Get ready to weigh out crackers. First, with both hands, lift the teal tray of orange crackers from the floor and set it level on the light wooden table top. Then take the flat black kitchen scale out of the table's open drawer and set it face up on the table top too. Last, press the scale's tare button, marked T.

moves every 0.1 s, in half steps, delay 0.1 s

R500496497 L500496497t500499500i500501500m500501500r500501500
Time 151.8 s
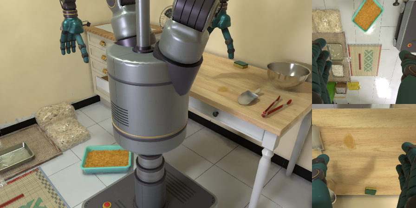C529 R588617631500600499432500573202t500381732i537616735m500616735r463616735e581455548 L372630647501600499568499427202t500620732i537383734m500383734r463383734e407445605

R496500492502504501500t500502500i500499500m500499500r500499500 L498508496502496501500t500494500i500506500m500506500r500506500
R492508484503508502500t500507502i500497501m500497501r500497501 L495524493502492501500t500488500i500512500m500512500r500512500
R487516474503516505500t500502501i500499500m500499500r500499500 L490546490503486502500t500489500i500512500m500512500r500512500
R480522467503522505500t500506502i500496501m500496501r500496501 L486566489506482505500t500491500i500511500m500511500r500511500
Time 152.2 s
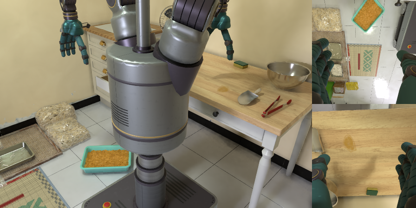C529 R587619629499600500435499576202t500385733i537615735m500615735r463615735e582454547 L371634647500600500571500429189t500610732i537393735m500393735r463393735e406447607

R474528459504528508500t500497498i500500499m500500499r500500499 L484584488508478506500t500493500i500511500m500511500r500511500
R467534454505530509500t500497498 L481594488509476505500t500494500i500511500m500511500r500511500
R467536451506532512500i500502499m500502499r500502499 L481598488509476505500t500494500i500511500m500511500r500511500
R464536449506532512500 L479600488511478506500t500493500i500511500m500511500r500511500
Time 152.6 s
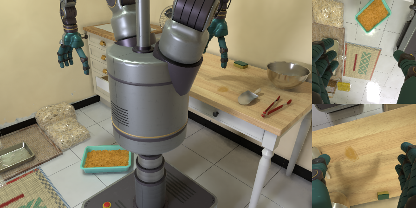C529 R581626621494600505453493588202t500383732i537614735m500614735r463614735e582453545 L367653645497600503582504443166t500602733i537407735m500407735r463407735e399459613

R464534449503532512500 L482600491511480506500t500492500i500511500m500511500r500511500
R461534449503532512500 L482600494511480506500t500491499i500511500m500511500r500511500
R458534449503532512500 L484602495510482503500t500490499i500512500m500512500r500512500
R457536448502532514500 L482602496510484503500t500490499i500512500m500512500r500512500
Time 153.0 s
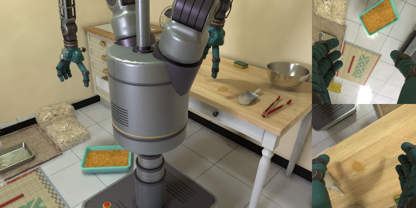C529 R572634611488599511478487597202t500382731i537615734m500615734r463615734e584452543 L364675644494599508590509456143t500592732i537421735m500421735r463421735e387477617

R452536447502530514500 L483600499512488504500t500490500i500512500m500512500r500512500
R451534446502530514500 L484600500512488504500t500489500i500512500m500512500r500512500
R446534445502532514500 L483600502512490501500t500489500i500512500m500512500r500512500
R444534445502532514500 L485602503512492501500t500489500i500512500m500512500r500512500
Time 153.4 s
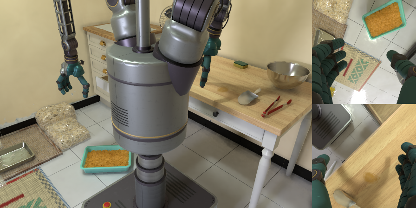C529 R562642600482597516503484599202t500382731i537615734m500615734r463615734e586454543 L360698645492599513593512466116t500580732i537436735m500436735r463436735e376498617

R436534445502530514500 L485600503512492501500t500489500i500512500m500512500r500512500
R432532444502530514500 L488602503512492501500t500489500i500512500m500512500r500512500
R428532443502532514500 L485600503512492501500t500488500i500505500m500505500r500505500
R426532445502532514500 L487602500512490501500t500488500i500505500m500505500r500505500
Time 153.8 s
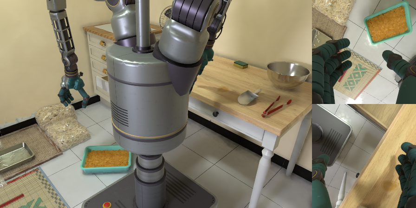C529 R548649589479595523529484594202t500382731i537615734m500615734r463615734e591459545 L357721646492598518595513472089t500567732i537450735m500450735r463450735e368522613

R434534448502530514500 L487602500512490501500t500488500i500504500m500504500r500504500
R445538454500530513500 L488602496512488501500t500488500
R457542461499530514500 L491600495510488500500t500499500i500501500m500501500r500501500
R469544465500530516500 L491600493510486500500t500494499i500504499m500504499r500504499
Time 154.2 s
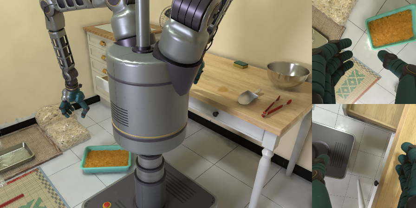C529 R535657580479593529552486584202t500382731i537615734m500615734r463615734e597472550 L355743646491597522597513481071t500554732i537454735m500454735r463454735e364546606

R483542474500528516500 L493592492512486501500t500497500i500501500m500501500r500501500
R489538479499524514500 L493578487510488503500t500495500
R497530485499518512500 L493558489509490502500t500496500
R497520490499512507500 L497540495506492502500t500493499i500503499m500503499r500503499
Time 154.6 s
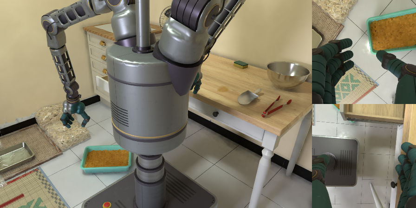C529 R531666575477592533570492571202t500382731i537615734m500615734r463615734e609490550 L353763645489596526599513491066t500550732i537456735m500456735r463456735e365568597

R499508494 L498520496t500498500i500499500m500499500r500499500
R500502497500502503500 Li500499500m500499500r500499500
hold
hold
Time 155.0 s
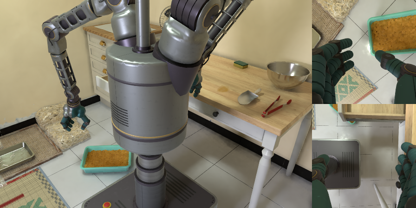C529 R531669574476591534573494568202t500382731i537615734m500615734r463615734e614496549 L353767644488596527599514494063t500547732i537456734m500456734r463456734e366576593

hold
hold
R501496496
L501494498
R501496496
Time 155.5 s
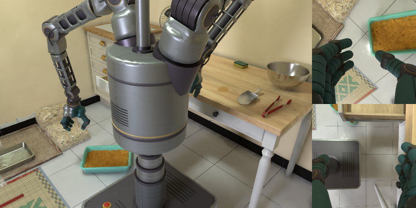C529 R531668574476591534573494568202t500382731i537615734m500615734r463615734e614496548 L353767645488595527599514494063t500547732i537455734m500455734r463455734e366576593

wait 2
R500496497
R500500497 L500498500
R500508497e496512505 L500506500e501514498
R500520497e498522503 L501518498e501526498
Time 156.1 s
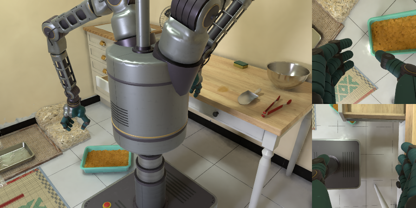C529 R531669574476591534573494568202t500382731i537615734m500615734r463615734e614496548 L353767645488595527599514493063t500547732i537455734m500455734r463455734e366575593

R500530497e498534503 L501532496e500538500
R500540497e498544503 L498540499501500498500e503546500
R500548497e499554504 L500548500e506556499
R501548498e499552504 L500546500e506554499
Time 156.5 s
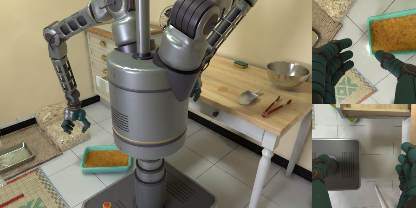C529 R531677574476591534573494568202t500382731i537615734m500615734r463615734e614503548 L353775645488596527599514494063t500547732i537455734m500455734r463455734e366582593

R501544498e499548504 L501542498e504550501
R500538497e498542503 L500536497e502544501
R498536499e498540503 L501536498e502544501
R498538499e496542505 L500538500e502546501
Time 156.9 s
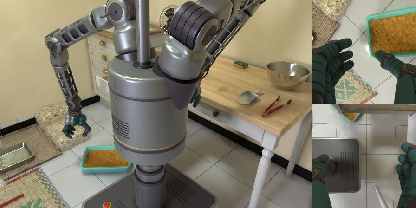C529 R531687574475591534573494568202t500382731i537615734m500615734r463615734e615514548 L353785644489596527599514494063t500547732i537455734m500455734r463455734e366593592

R500542497e496544505 L498540499e503548502
R500542497e498546503 L501542498e503548502
R501540498e498544503 L501540498e502548501
R501540498e498544503 L501540498e502548501
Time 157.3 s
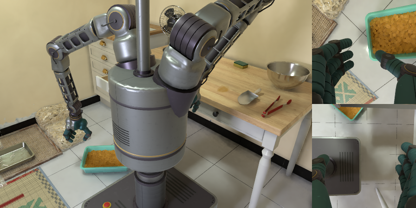C529 R531696574475591534573494568202t500382731i537615734m500615734r463615734e615523549 L353794645489596527599514494063t500547732i537455734m500455734r463455734e366602592

R500540497e498544503 L498538499e502546501
R500538497e498542503 L498538499e502544501
R500540497e496542505 L500538500e502546501
R500542497e496546505 L501540498e503548502
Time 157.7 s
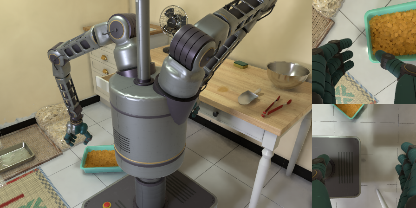C529 R531705574476591534573494568202t500382731i537615734m500615734r463615734e615532548 L353804644489595527599514494063t500547732i537455734m500455734r463455734e366611592

R500540497e498544503 L501538498e503546502
R500536500e498540503 L500536500e502544501
R500534500e496538502 L500534500e502542501
R501530498e496532502 L500530500e499536502
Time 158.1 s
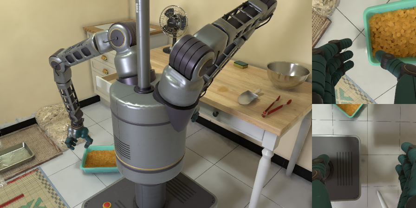C529 R531714574475591534573494568202t500382731i537615734m500615734r463615734e615541549 L353812645489595527599514494063t500547732i537455734m500455734r463455734e366620592

R500520497e494522501 L498518499e498526503
R500508497e496510502 L498506499e499514502
Re498502503 Le502506501
hold
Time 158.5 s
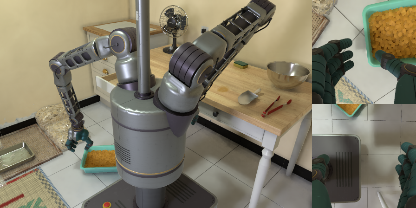C529 R531718574475591534573494568202t500382731i537615734m500615734r463615734e614546548 L353816644488595527599514494063t500547732i537455734m500455734r463455734e365625592

hold
hold
L499524494501494498500t500499500i500501500m500501500r500501500
L497552488505488497500t500495500i500505500m500505500r500505500
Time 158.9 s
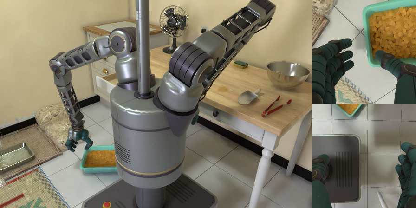C529 R531718574475591534573494568202t500382731i537615734m500615734r463615734e614546548 L353817645488595527599514494063t500547732i537455734m500455734r463455734e365625592

L499578482507484495500
L496586482508482496500t500495500i500505500m500505500r500505500
L501592486507484498500t500496500i500505500m500505500r500505500
L501592488507490501500t500496500i500505500m500505500r500505500
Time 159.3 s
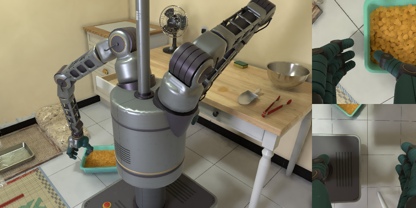C529 R531718574476591534573494568202t500382731i537615734m500615734r463615734e614546548 L352834642490595529599509506053t500542732i537461734m500461734r463461734e371642585

L503580492506494502500t500496500i500505500m500505500r500505500
L503566492t500496500i500505500m500505500r500505500
L504546498t500496500i500504500m500504500r500504500
L504530495t500496500i500504500m500504500r500504500
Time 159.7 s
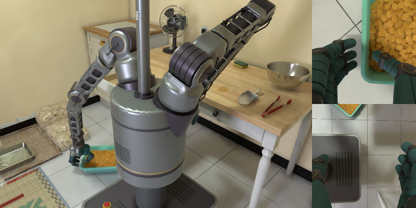C529 R531718574476591534573494568202t500382731i537615734m500615734r463615734e614546548 L353851641491595530599507509042t500538732i537467734m500467734r463467734e388664579

L501514498t500496500i500504500m500504500r500504500
L500504497t500496500i500504500m500504500r500504500
Lt500496500i500504500m500504500r500504500
Lt500496500i500504500m500504500r500504500
